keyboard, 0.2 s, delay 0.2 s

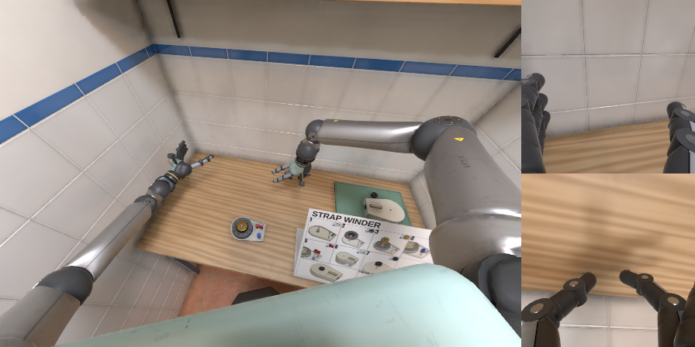R 165 651 509, -2 98 22, -100 -2 -3, 25, tips 0 -22 145, 23 99 132, 0 20 147, -23 102 129. L -296 563 588, 42 -3 91, 91 6 -42, 126, tips 0 76 145, 23 -74 147, 0 -74 147, -23 -74 147. Camera 767, 0 77 63, 100 0 0

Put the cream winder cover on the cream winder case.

R> d44 f2 s14 e12
